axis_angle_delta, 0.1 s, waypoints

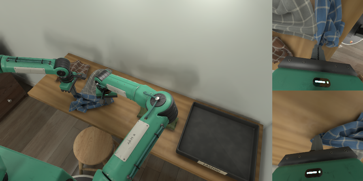R 602 -59 14, 1 0 -100, -38 92 0, 0. L 574 142 58, 0 -1 -100, -100 -9 0, 3. Base. Camera 85 -393 927, 57 18 -80, 31 -95 0

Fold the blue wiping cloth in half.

right position: 0.1 -0.2 0.4; rotation: -0.33 0.86 -0.38 0.3; gripper: 0.0
left position: 0.0 0.0 0.0; gripper: 0.1
base: -0.1 0.1 0.0
